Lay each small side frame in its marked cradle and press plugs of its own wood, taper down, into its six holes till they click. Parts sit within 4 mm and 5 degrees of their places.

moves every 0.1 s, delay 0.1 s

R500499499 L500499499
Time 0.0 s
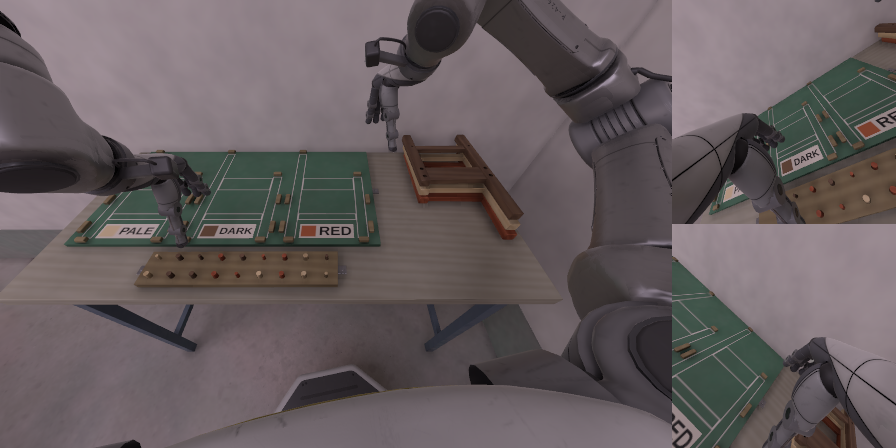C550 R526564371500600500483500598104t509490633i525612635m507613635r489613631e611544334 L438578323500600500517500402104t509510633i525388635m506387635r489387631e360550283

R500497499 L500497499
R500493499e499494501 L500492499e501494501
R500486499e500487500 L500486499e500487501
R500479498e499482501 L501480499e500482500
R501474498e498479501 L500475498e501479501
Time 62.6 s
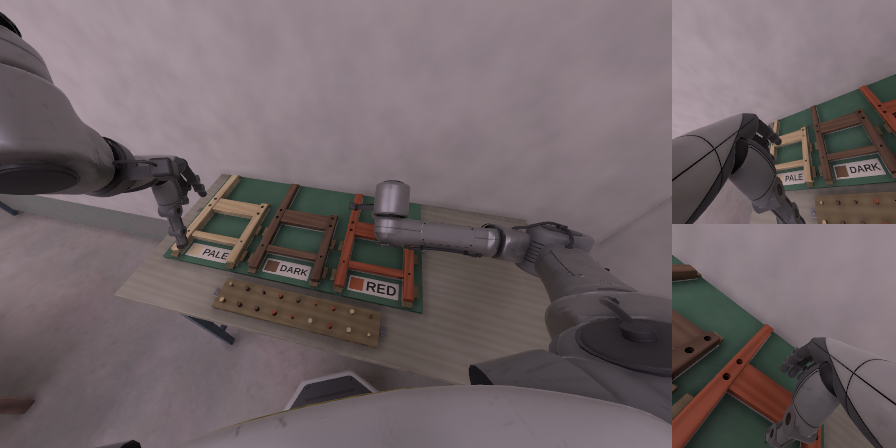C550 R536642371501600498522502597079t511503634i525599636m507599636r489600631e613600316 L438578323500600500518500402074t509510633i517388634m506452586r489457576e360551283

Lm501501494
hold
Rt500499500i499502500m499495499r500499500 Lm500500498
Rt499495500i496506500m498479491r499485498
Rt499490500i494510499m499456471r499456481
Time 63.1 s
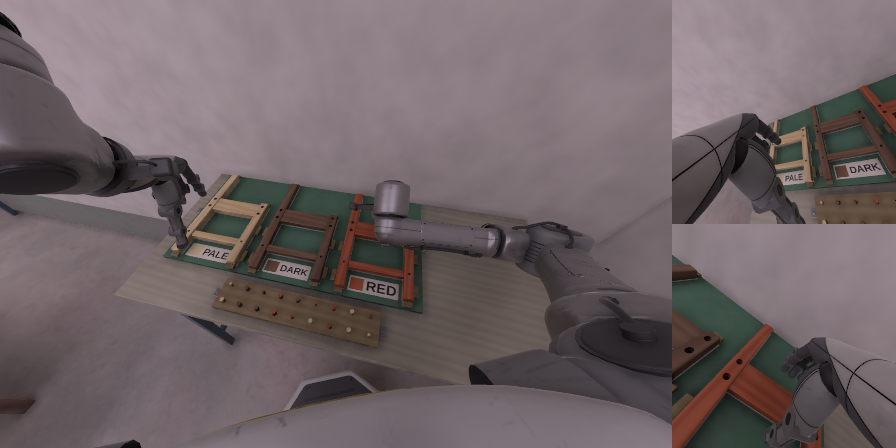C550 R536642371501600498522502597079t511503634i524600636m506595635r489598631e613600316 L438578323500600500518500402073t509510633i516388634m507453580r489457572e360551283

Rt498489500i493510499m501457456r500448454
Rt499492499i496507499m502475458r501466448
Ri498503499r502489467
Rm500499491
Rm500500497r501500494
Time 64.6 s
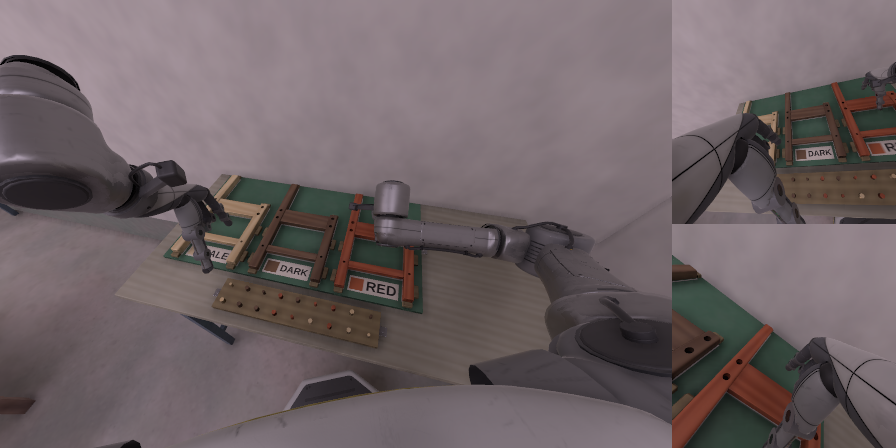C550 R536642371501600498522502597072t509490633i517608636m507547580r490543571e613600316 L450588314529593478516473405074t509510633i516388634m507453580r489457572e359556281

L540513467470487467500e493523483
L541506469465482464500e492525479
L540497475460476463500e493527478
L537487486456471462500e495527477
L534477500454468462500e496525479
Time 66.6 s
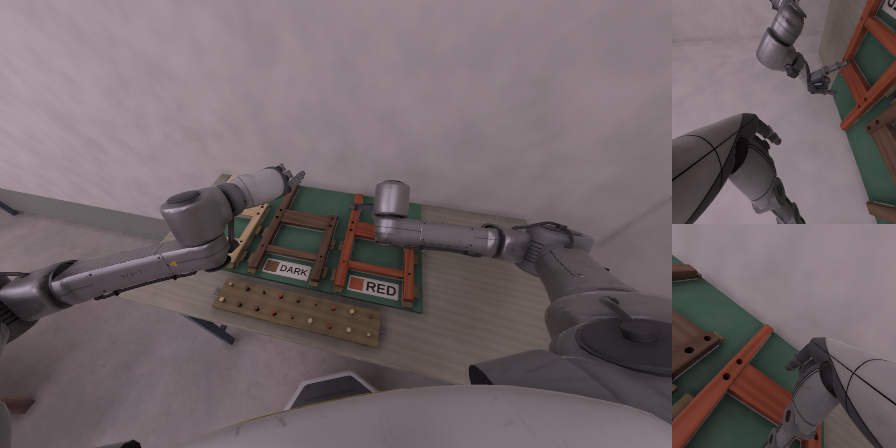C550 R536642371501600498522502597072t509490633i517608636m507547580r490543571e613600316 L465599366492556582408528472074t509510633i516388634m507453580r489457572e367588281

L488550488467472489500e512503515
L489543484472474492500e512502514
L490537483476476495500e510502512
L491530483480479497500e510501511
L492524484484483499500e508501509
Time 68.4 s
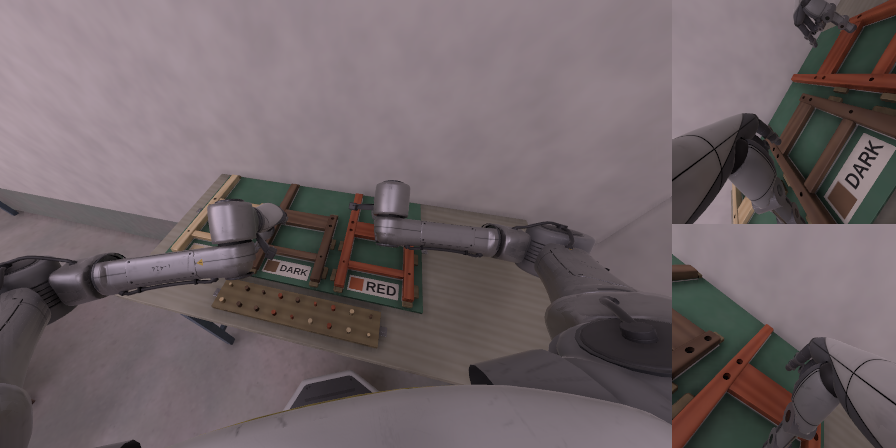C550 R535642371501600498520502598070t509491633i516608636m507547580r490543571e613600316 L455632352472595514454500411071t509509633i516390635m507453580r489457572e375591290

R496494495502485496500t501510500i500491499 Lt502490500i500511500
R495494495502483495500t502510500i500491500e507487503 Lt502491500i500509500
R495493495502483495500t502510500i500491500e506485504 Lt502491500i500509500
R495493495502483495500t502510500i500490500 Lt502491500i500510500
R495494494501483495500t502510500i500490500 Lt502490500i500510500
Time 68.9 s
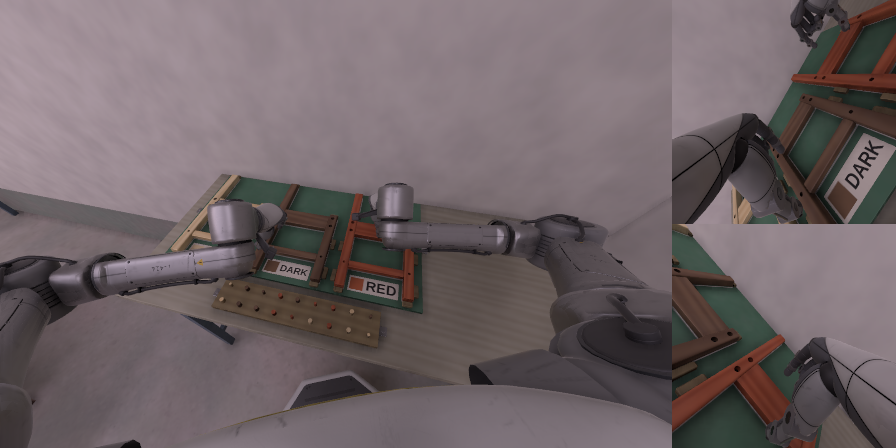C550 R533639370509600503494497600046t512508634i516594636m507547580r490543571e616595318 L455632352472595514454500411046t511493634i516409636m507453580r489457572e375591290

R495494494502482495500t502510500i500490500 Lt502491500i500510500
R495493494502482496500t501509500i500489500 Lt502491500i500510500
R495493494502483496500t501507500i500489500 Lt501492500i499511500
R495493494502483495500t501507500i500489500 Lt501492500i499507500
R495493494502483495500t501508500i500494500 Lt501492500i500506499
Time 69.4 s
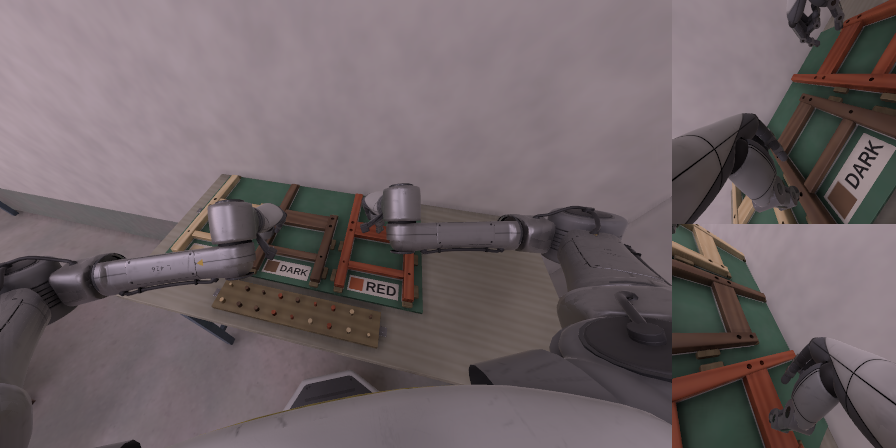C550 R531636367516598511462496593023t514523634i516577636m507547580r490543571e619589318 L455632352472595514454500411023t514478634i516425636m507453580r489457572e375591290

R496494494501482495500t500499500i500497499 Lt500500499i501504499
R496494494501483496500t501511497i502486496m500500498r500501498 Lt500490497i502514496m500500499r500500498
R496494494502484496500t500501500i500498500m499500500r499500500 Lt500499500i500501500m499500500r500500499
R496494495502486496500t500503501m500500501e503487503 Lt500499501m500500501
R497496496501489497500t500501500i499500500m500500501r500500501 Lt500500502m500500501r500500501
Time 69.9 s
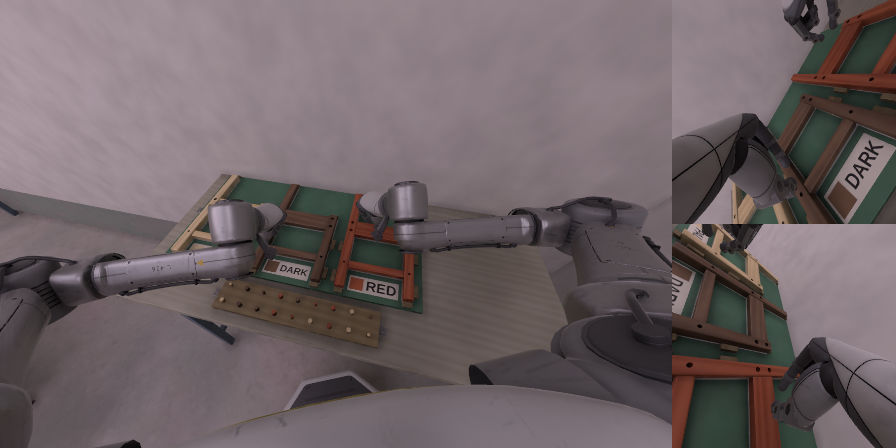C550 R529633365520596520436498577006t516533633i518563634m507547579r489544570e622583318 L455632352472595514454500411007t516469633i517438634m507453580r489457571e375591290

R498497497500493498500t501517495i502484494m500500497r500501498 Lt500497500i500502500
R498498498500496499500t500501500i500502500m500500499r501500500 Lt501482495i502516495m500500497r500500498
R499498498m500500501r500500501 Lt500499500i499498500m500500499r500500501
R500499498500499500500 Lr500500501
R500499499 Li498490503m500500501r500500501
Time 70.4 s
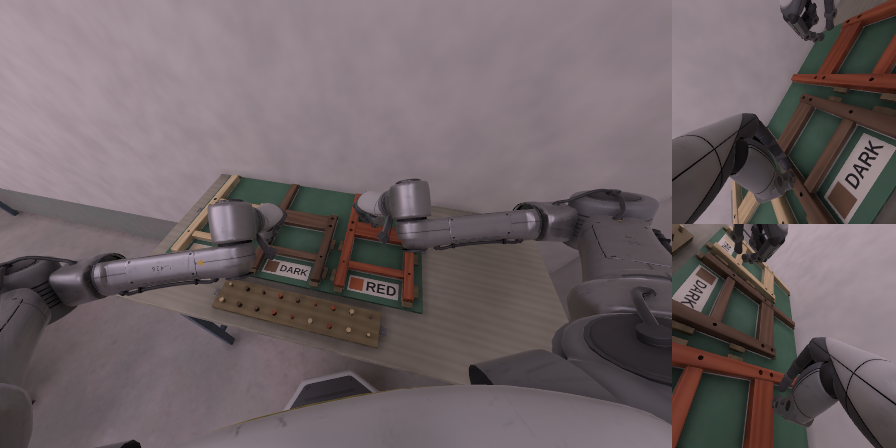C550 R528632364521595523427500568004t516536633i517565634m507547579r490543571e623580319 L455632352472595514454500411000t517460632i518441633m507453579r489457570e375591290

hold
Rt500499500 Li500499500
hold
B499502498
B496509493
B491519486
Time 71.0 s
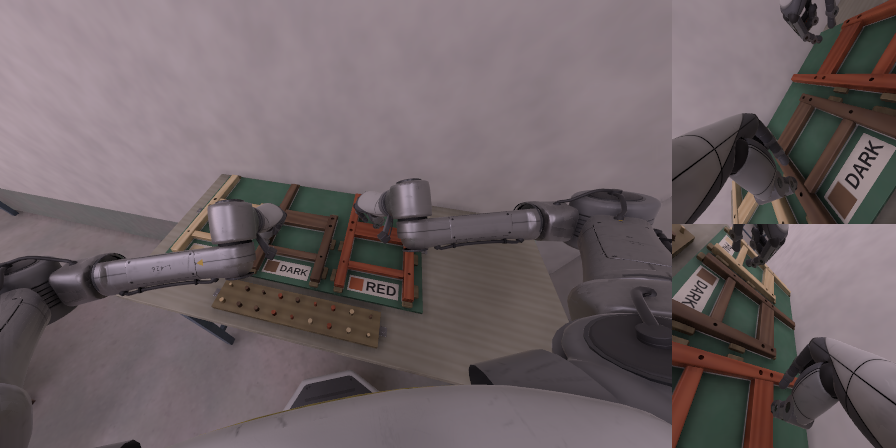C550 R528632364521595523426500568009t516533634i517568635m507547580r489544572e623579319 L455632352472595514454500411010t515468634i517432635m507453580r489457571e375591290

B485529479
B481538473
B478547467
B476553462
B473558458
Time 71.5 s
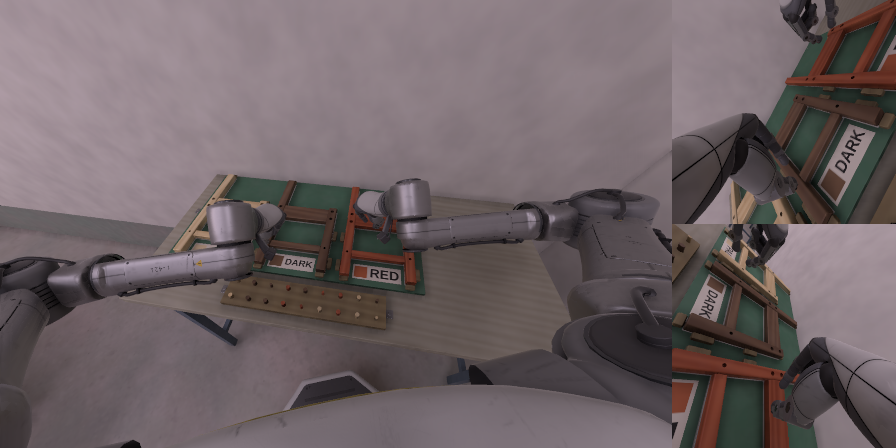C550 R528632364521595523426500568009t516533634i517568635m507547580r489544572e622579319 L455632351472595514454500411010t515468634i517432635m507453580r489457571e374591290

B471562455
B471563454
B471563454
B472562456
B473558458
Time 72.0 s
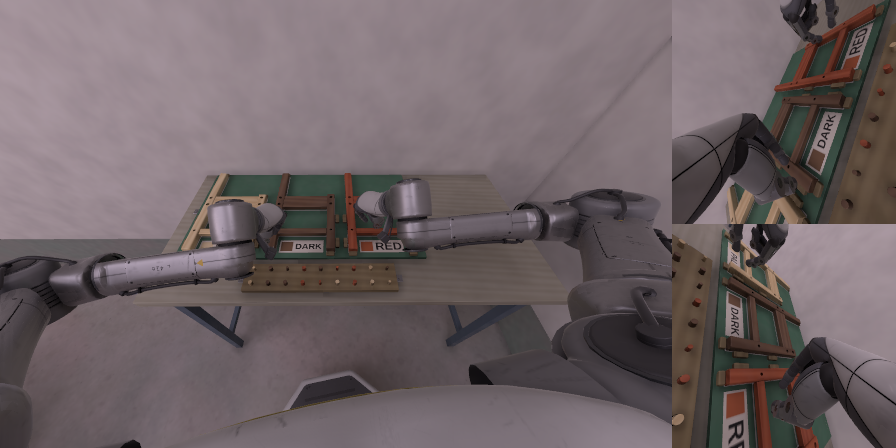C550 R528632365521595523426500568009t516533634i517568635m507547580r489544572e623580319 L455632352472595514454500411010t515468634i517432635m507453580r489457571e375591291

B476552462
B479545467
B482537473
B486528479
B491519486
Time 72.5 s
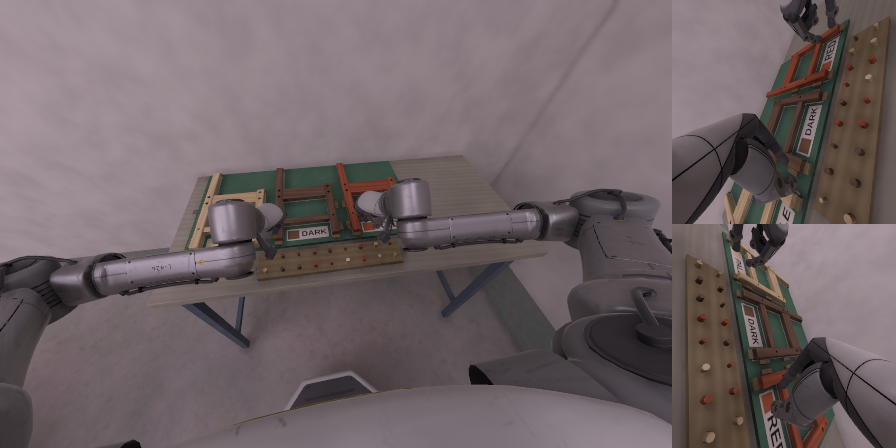C550 R528632365521595523426500568009t516533634i517568635m507547580r489544572e624580319 L456632352472595514454500411010t515468634i517432635m507453580r489457571e376591291

hold
hold
hold
hold
hold
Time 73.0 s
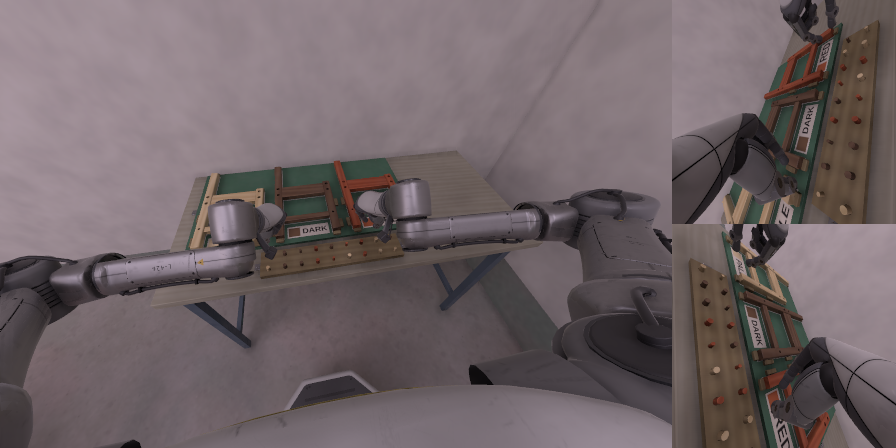C550 R528632364521595523426500568009t516533634i517568635m507547580r489544572e623579318 L455632352472595514454500411010t515468634i517432635m507453580r489457571e375591290

hold
hold
hold
hold
hold
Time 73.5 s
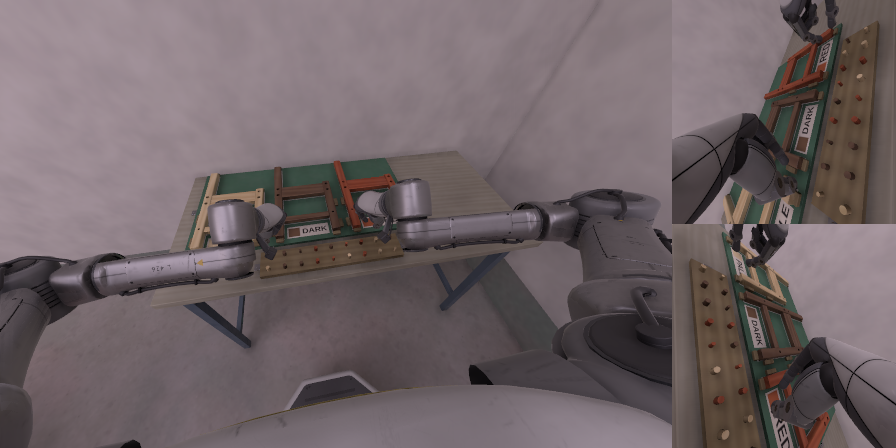C550 R528632364521595523426500568009t516533634i517568635m507547580r489544572e623579319 L455632352472595514454500411010t515468634i517432635m507453580r489457571e375591290

hold
R498509491500496500500 L504509492500503500500
R496521483500491500500 L508521486500506500500
R495532478500487500500 L512532481500509500500
R495537477500485500500 L512537480500511500500
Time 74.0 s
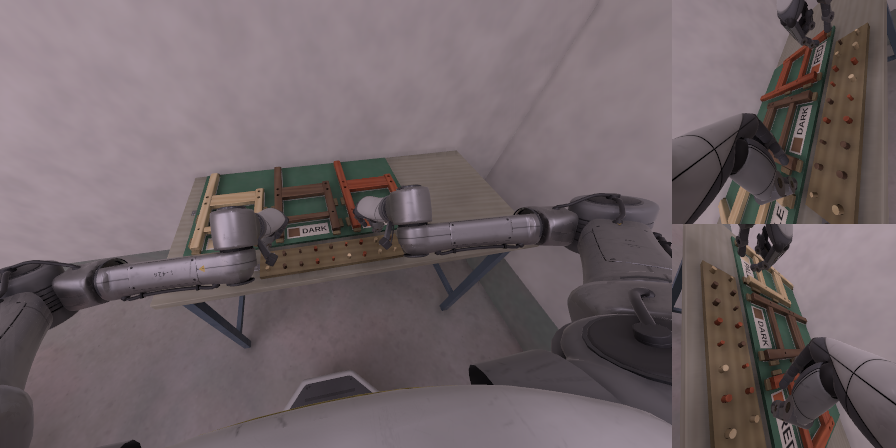C550 R527638360519595525421500561009t516533634i517568635m507547580r489544572e624584316 L458638348473595516449500414010t515468634i517432635m507453580r489457571e376596287

R496537481500487500500 L510537483500510500500
R498532488500490500500 L506532489501508500500e500513488
R499524494500494500500 L502524494
R500517497 L500517497
R500513498 L500513498
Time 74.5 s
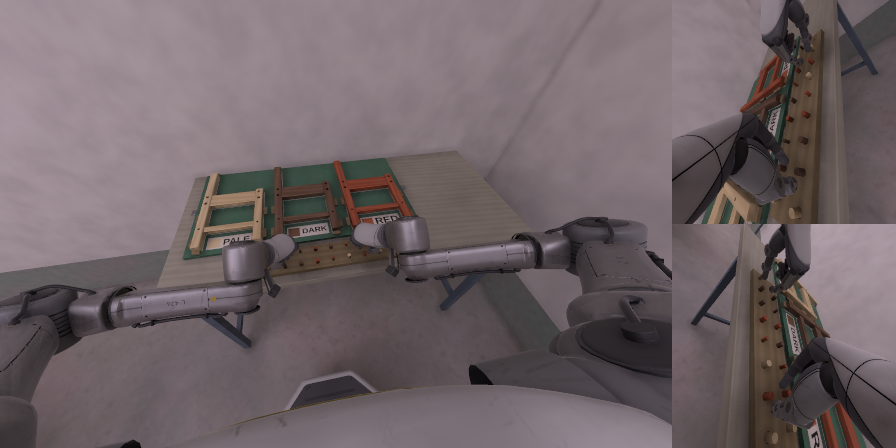C550 R525654354515595528411500546009t516532634i517568635m507547580r489544572e625591311 L461654343475595520438500421010t515468634i517432635m507453580r489457571e376603281

R500510499 L500511499
R499505499 L500506499
R500501499
Rt500501500
Rt500506499i500496499m500500499r500500498 Lt500499500
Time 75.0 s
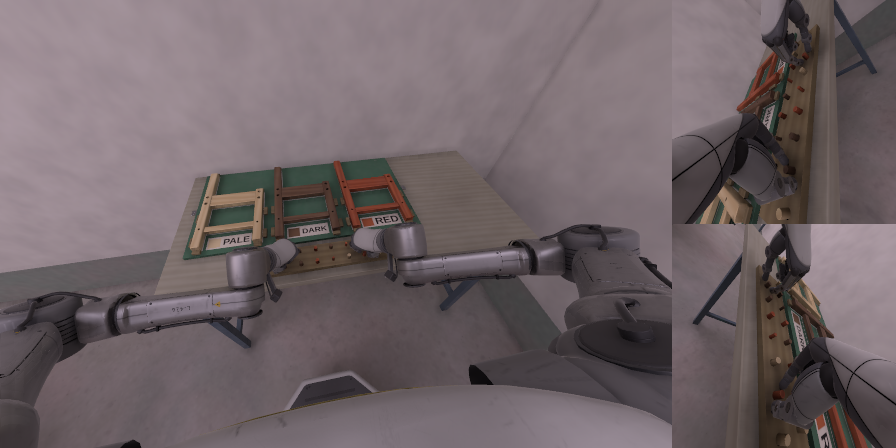C550 R525658354515595528411500546009t516533634i517568635m507547580r489544572e625593310 L461658343475595520438500421010t515468634i517432635m507453580r489457571e377605280

Rt501511497i501491497m500500496r500500497 Li499499501
R500499499t501513496i502489497r500500497 L500499499
R500498499t499495501i499505502m500500502r500500502 L499498499
R500497499t499492502i499507503m500500502 L499498499i500498500
Rt498491502i498507502m500500502r500500502
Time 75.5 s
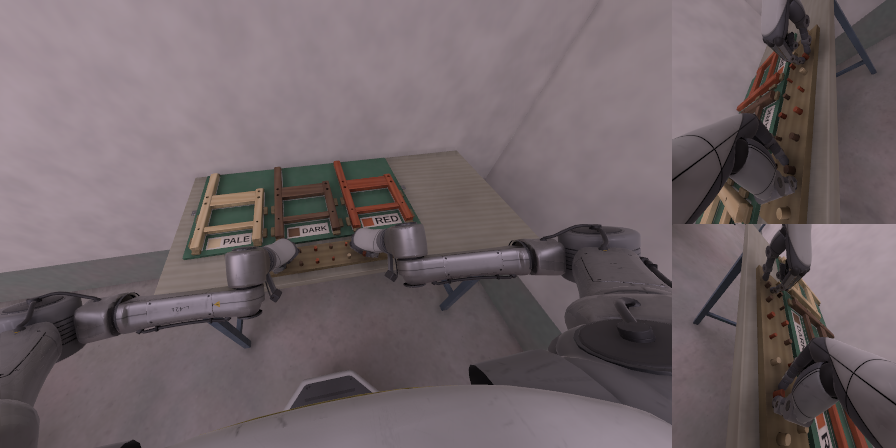C550 R525658354515595528411500546004t516536633i517566635m507547579r489544570e625593310 L461658343475595520438500421009t516467634i516431636m507453580r489457571e377605280

Rt499497501i499503501m500500501
Rt500501500i500500499 Li500500499
Rt501504500i501496500 Lt500498500i500503500
R500499500t501507500i501493500 Lt501495500i500504500
L501498500t501495500i500504500
Rt501505500i501493500 Lt501495500i501505500
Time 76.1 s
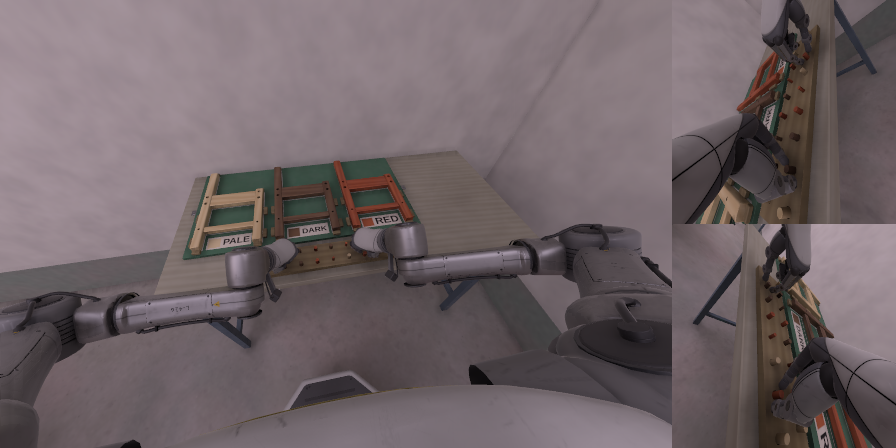C550 R526657354515595528411500546006t516534635i517566636m507547580r489544571e625593310 L461657342475595520438500421006t516465634i517433636m507453580r489457571e377605280

Rt501505500i501493500 Lt501496500i501505500
Rt500502499i500496499 Lt501496500i501505500
Rt501507498i501493497m500500498r500500498 Lt500496499i500503499
Rt501510496i501491496m500500496r500500497 Lt501492497i501507497m500500497r500500497
Rt501510497r500500497 L500500499t501491497i501508497
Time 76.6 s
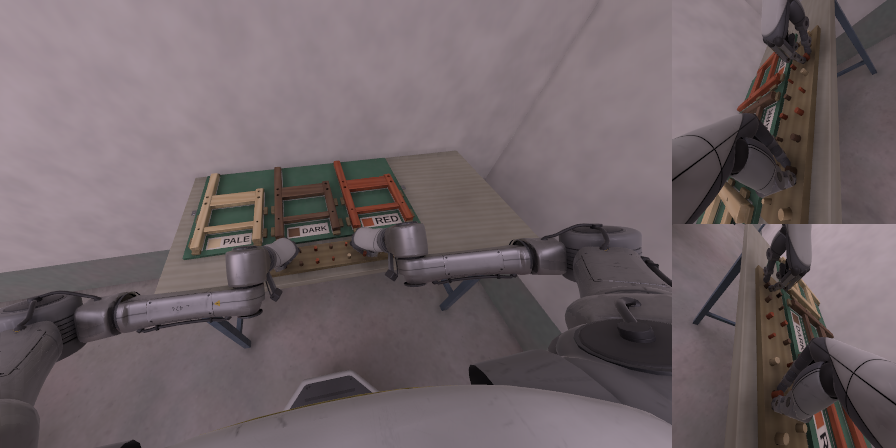C550 R526657354515595528411500546000t516538635i517561636m507547579r489544570e625593310 L462657343475595520438500421000t517461635i517437636m507453580r489457571e377605280

Rt501511497i502490497m500500497r500500497 Lt501490497i501510497m500500497r500500497
R499499499t501510498m500500497r500500497 Lt501491497i501509497m500500497r500500497
Rt501510498m500500497r500500497 Lt501491497m500500497r500500497
Rt501510497m500500497r500501497 Lt501491497m500500497r500500497
Rt501510497m500500497r500501497 Lt501491497m500500497r500499497
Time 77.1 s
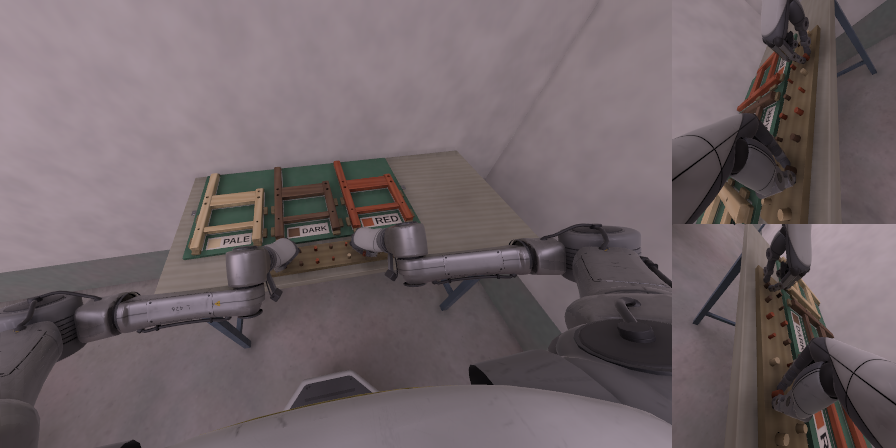C550 R525657354515595528411500546000t517539635i518562636m507547574r489544566e625593310 L462657343475595520438500421000t517461634i517438635m507452575r489456566e377605280

hold
R500496499t501509497m500500497r500501497 L500496499t501491497m500500497r500499497
R500491499e501492504 L500492499
R500484500500501500500t501510497m500501497r500501498e501489506 L500487499t501490498m500500497r500499498
R500477502500502500500e501486508 L499483500500499500500
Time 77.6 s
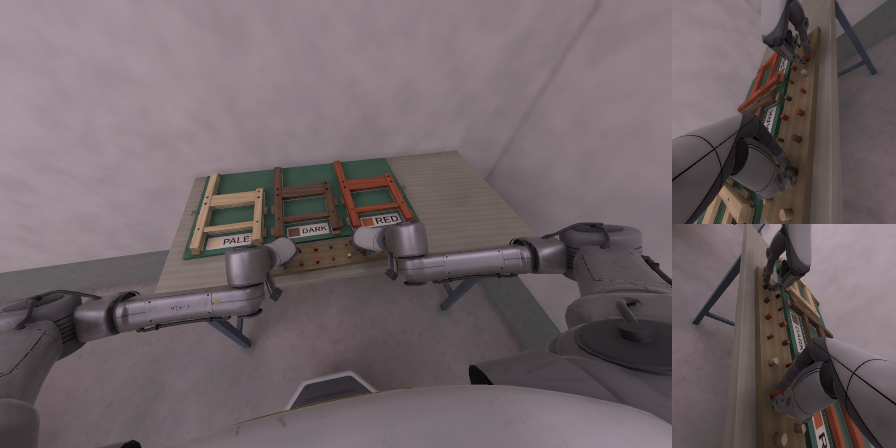C550 R526655354515595528411500546000t517539635i518561636m507547570r489546561e625591311 L462655343475595520438500421000t517461634i517438635m507452571r489455562e376604281

R503472513500505500500e500482511 L498477505500498500500t501490497m500499498r500498499
R507471525500508500500 L496473512500496500500
R511479539500510500500 L492476526500495500500
R513490549500510500500 L489484539500494500500e503481519
R514496553500511500500 L487492546500494500500
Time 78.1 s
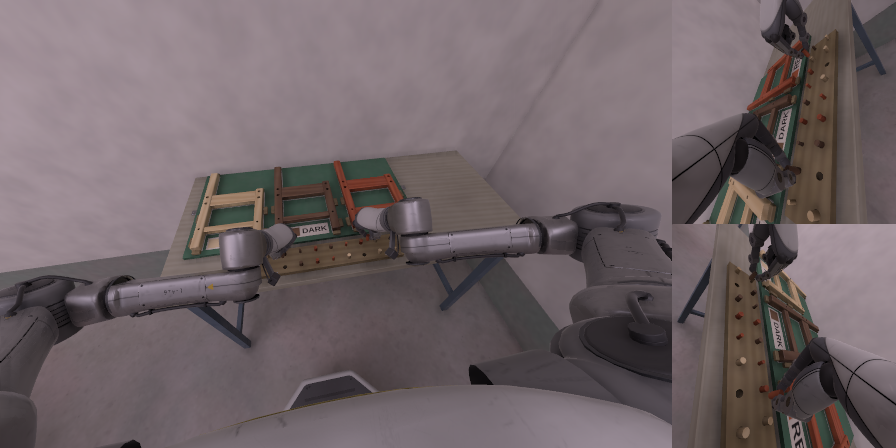C550 R528644364517595526417500555000t517539635i518561636m507548568r489546560e625583316 L460645349474595519442500418000t517461634i517438635m507451568r489453560e376598286

R515497554501511500500 L487495548500494500500
R515497553501511500500 L487497547500494500500
R514497553501510500500e486495515 L487497547501494500500
R515498554501511500500 L486497548501494500500
R515498554501511500500 L486498548501494500500
